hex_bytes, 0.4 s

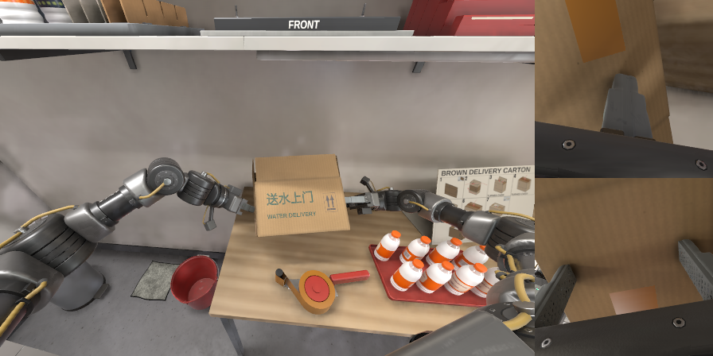R 246 465 459, -99 -4 -9, -9 80 60, 100. L -57 466 430, 63 71 31, -67 29 69, 0. Base. Head -17 38. Camera 661, 0 61 79, 100 0 0

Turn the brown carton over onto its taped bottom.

78189C8397C15F01721808CB8478517EE7F67D6FFF800800800800800
